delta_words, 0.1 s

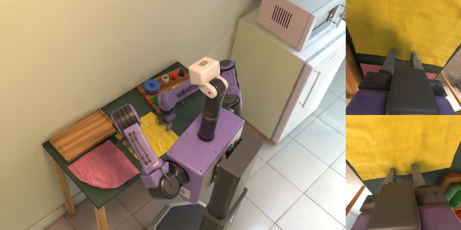R 67 1659 1270, 0 100 0, -68 0 73, 44. L -96 1659 1118, 0 100 0, 68 0 -73, 43. Base. Camera 1672, 5 78 63, 100 -7 0

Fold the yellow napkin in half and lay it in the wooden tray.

R left 1 down 3 tipaway 0 close 10 L right 1 down 4 tipaway 0 close 10 B500500500
